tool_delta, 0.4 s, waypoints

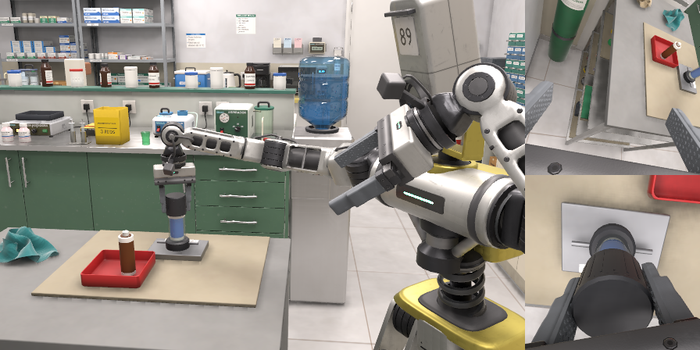R -242 455 1304, 0 100 0, -97 0 -25, 56. L 112 187 652, -73 60 32, 18 -28 94, 110. Base. Camera 603, 0 27 96, 100 0 0

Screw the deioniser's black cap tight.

R500501500500500607490 L500500500
